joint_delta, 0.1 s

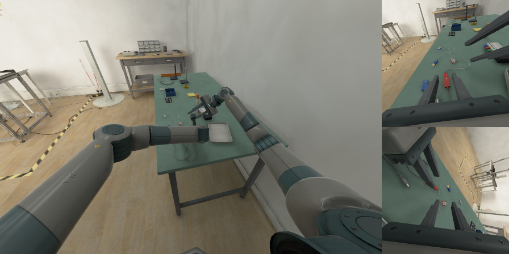R joints 54 33 -27 73 -100 78 -107, 802 -245 113, 38 66 -65, 68 28 67, 38. L joints 82 -12 -106 73 -150 87 108, 745 -164 55, 82 15 -54, 18 -98 0, 42. Torso joints 648. Camera 138 -29 585, 74 -24 -63, -30 -95 0

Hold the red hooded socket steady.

L493496497481498492499501
